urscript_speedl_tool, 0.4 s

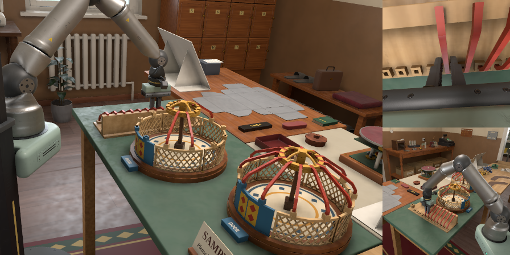R -96 568 1458, 0 100 0, -88 0 -48, 13. Base. Camera 596, 4 39 92, 100 -10 0

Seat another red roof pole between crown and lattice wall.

speedl(in_tool([0.000, 0.000, -0.004, 0.00, 0.00, 0.00]), a=5)
rq_move(255)
set_base([0.000, 0.000, 0.000])
